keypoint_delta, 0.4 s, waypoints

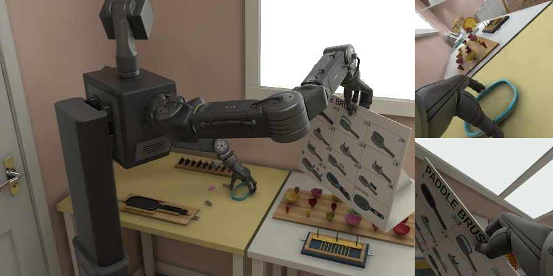R 405 476 1247, 0 100 0, 80 0 59, 0, tips 13 31 104, 18 42 106, 4 41 102, -10 37 101, -23 41 92. L 105 943 1623, 1 100 0, -92 0 39, 81, tips 13 8 104, 20 -85 106, 5 -87 106, -9 -33 56, -18 -33 50. Base. Camera 1758, -1 40 92, 100 4 0

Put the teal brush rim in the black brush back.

R500499500500500500500500500t500517493i498491497m500498499r501495497l500500500 L500500500519501492479501509t500487501i500510500m500513500r500500500l500500499 B500500500
